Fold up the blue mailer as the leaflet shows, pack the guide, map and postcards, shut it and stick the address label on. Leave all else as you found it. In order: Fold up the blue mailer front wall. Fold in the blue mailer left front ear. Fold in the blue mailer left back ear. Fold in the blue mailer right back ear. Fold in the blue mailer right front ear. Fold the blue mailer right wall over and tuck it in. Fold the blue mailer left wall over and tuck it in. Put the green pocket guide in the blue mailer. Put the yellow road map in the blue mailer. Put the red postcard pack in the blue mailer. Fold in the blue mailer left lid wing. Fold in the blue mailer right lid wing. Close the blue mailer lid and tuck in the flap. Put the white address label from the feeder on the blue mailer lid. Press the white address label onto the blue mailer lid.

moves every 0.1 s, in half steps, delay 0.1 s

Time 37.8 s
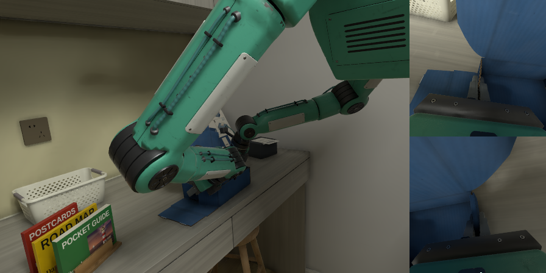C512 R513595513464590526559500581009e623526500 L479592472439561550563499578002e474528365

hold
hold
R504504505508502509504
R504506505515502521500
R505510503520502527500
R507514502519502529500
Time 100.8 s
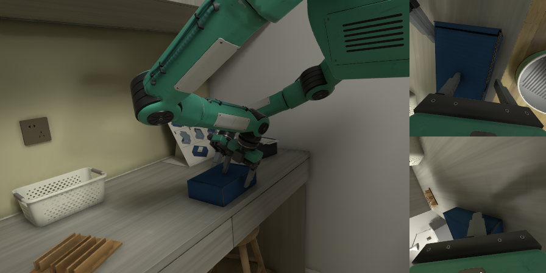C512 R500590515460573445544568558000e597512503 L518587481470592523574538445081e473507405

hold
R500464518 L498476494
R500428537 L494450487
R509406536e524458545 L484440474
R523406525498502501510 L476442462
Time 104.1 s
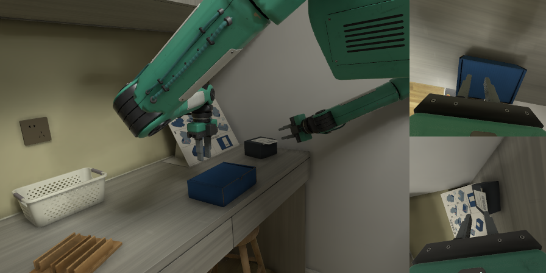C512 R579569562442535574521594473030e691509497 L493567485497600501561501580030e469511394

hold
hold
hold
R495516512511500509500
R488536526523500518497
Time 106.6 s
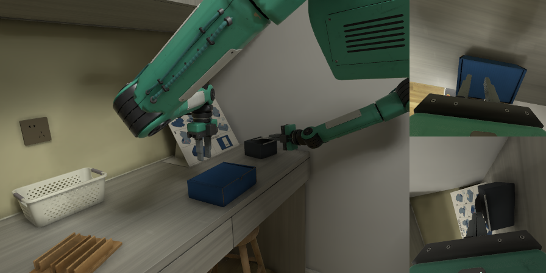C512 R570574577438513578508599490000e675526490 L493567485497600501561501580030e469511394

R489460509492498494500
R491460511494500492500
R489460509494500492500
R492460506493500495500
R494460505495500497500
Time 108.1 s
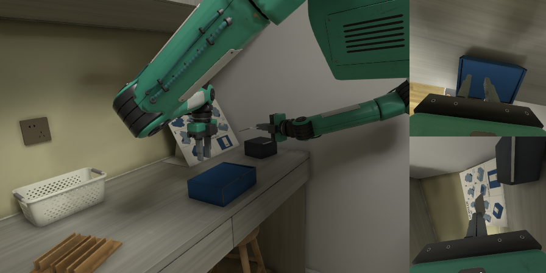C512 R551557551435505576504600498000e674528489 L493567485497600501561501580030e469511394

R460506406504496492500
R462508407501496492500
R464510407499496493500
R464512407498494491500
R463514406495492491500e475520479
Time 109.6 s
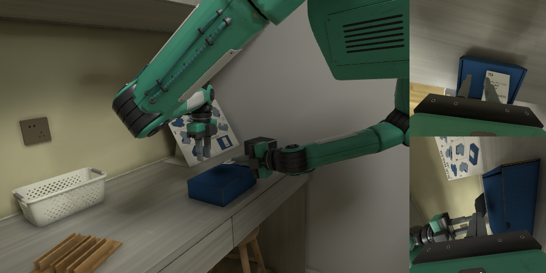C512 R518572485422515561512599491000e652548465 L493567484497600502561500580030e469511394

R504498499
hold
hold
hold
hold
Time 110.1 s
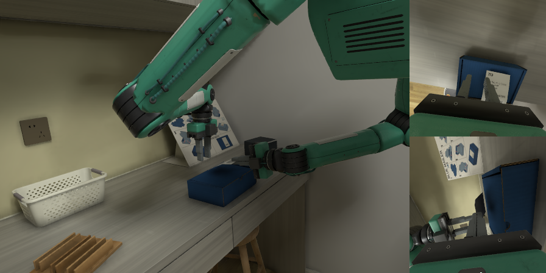C512 R518572485422515561512599491000e652548465 L493567484497600502561500580030e469511394

hold
R503498500
hold
R503498500
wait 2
R499512506 L518512521
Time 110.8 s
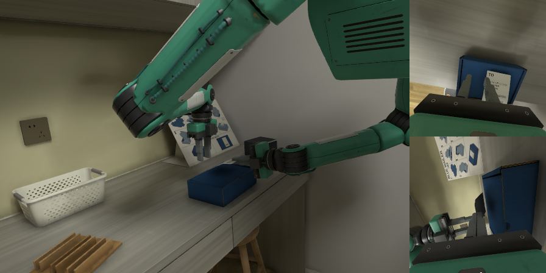C512 R518572485422515561512599491000e652548465 L493567484497600502561500580030e469511394

R499526511499500498500 L534526544e534504550
R502528509497500497500 L540532555e542504556
R506526501496500495500 L538532552e544506552
R506524492496500495500 L529536535e539508538
R505520493497500497500 L515538518
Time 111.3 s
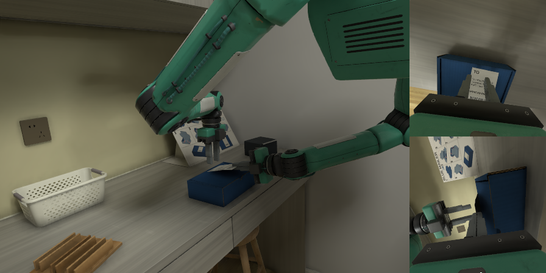C512 R519577487422517560514598489000e651548465 L501574495497600501561501580030e477512405

R503510495 L505534506
R500502497 L503526500
L502518499
L502512499
L500508497
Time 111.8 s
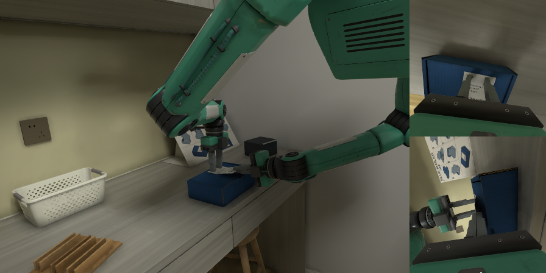C512 R519580486422519560515598488000e651548464 L503582498497600502561500580030e482514407

hold
L500508497
hold
R502498499500500500510
R502496499 L500510497
R505492496500500500506 L500512497
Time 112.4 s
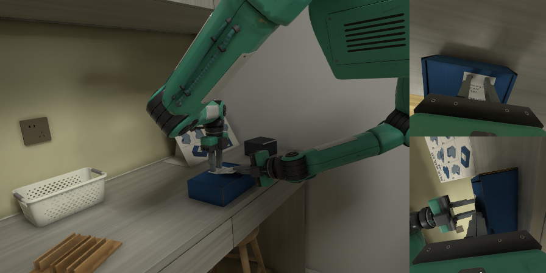C512 R519580486422519560515598488008e651548464 L503582498498600502561500580030e482514407

R518490485
R537488472499498498507 L500510497
R557480471 L500500497
R569470479500500500519 L503488495
R572460499e567476517 L523486481
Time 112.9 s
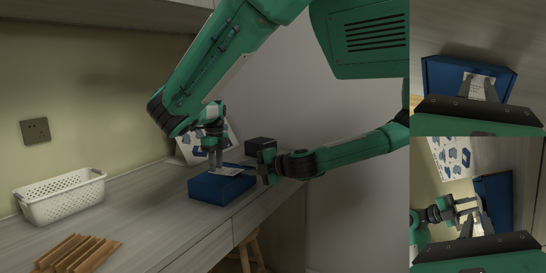C512 R526577482422520559516598488021e659547463 L503582498498600502561500580030e482514407

R567454517501500502520e563468531 L541492468
R561450532e559464537 L532510473
R557450541501500502521e556460536 L511522488
R556452545e555456538 L500518497
R553456542500502500500e551456536 L499510498
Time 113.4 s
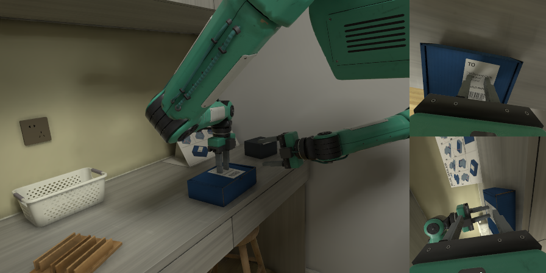C512 R544565487422519559515598488080e677538471 L509582494497600502561500580029e482517404

R532472526 L499500498
L502488496
L523486481
R499496496 L540492467
L532510473
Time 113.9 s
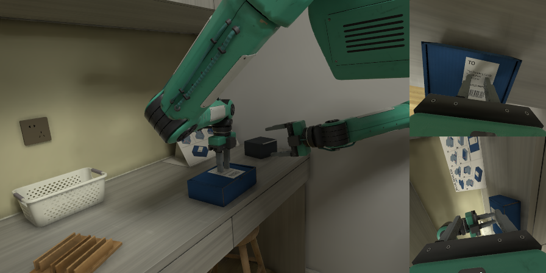C512 R551559494422520560515598488080e684532475 L511581492497600501560500580030e481517403

L511522488e504504499
L502516499
L499510498
L499498498
L502488496
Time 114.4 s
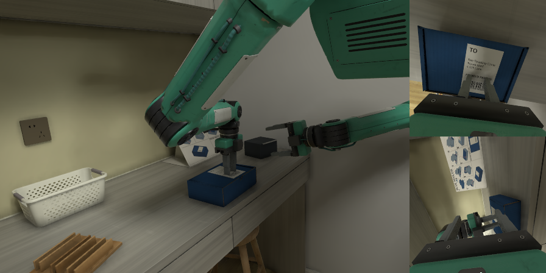C512 R551559493422519560515598488080e684532475 L515583489497600502561500580030e482518402

L522486482
L540494467
L531510472
L511520488
L502518499
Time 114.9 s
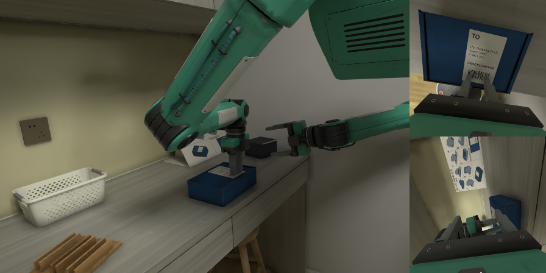C512 R551559493422519560515598488080e684532475 L521582484497600502561500580030e482521399

hold
hold
hold
hold
L492468494500500500503
L481428487502500499515e465476490
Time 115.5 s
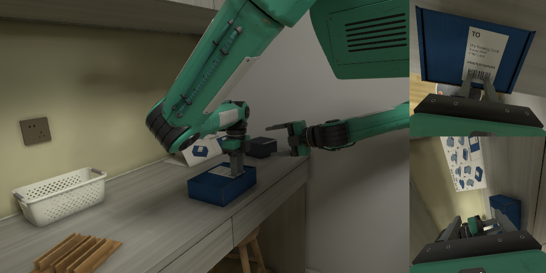C512 R551559493422519560515598488080e684532475 L521583484497600502561500580029e483521399

L459420469503500497500e447470468
L438440448503500495512e440476441
L425452438504500492500e439478423
L422456438506500492512e442476418
L422458440506500492500
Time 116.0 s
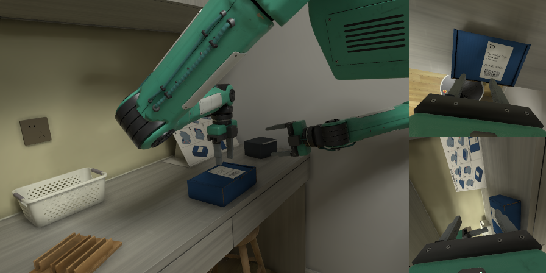C512 R551559493422519560515598488080e684532475 L508567475501600505561495579056e469515387

L424460441505500493512
L424458441505500493500
L430460444505500493500
L458476465
L487492487
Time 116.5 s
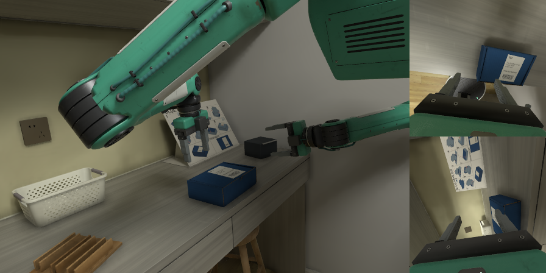C512 R551559493422519560515598488080e684532475 L487556459508599511560487579080e457507364

hold
hold
hold
hold
hold
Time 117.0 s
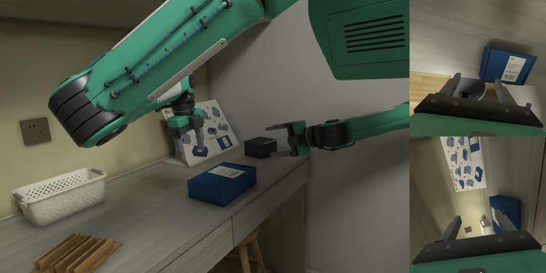C512 R551559493422520560515598488080e684532475 L486555458508599511560486579080e456506362

hold
hold
hold
hold
hold
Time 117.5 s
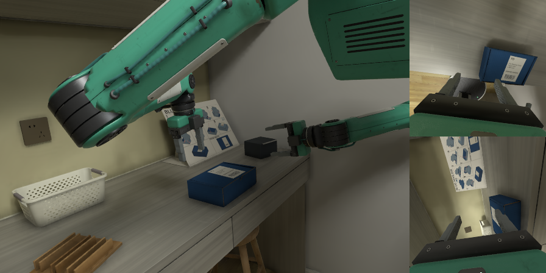C512 R551559493422520560515598488080e684532475 L486555458508599511560486579080e456506362

hold
hold
hold
hold
hold
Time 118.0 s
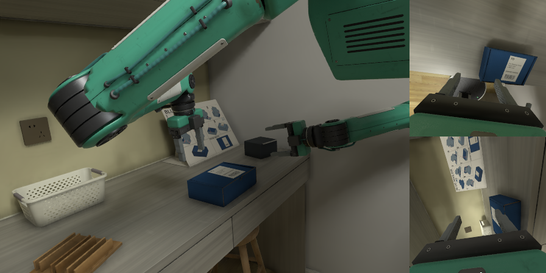C512 R551559493422520560515598488080e684532475 L486555458508599511560486579080e456506362

done
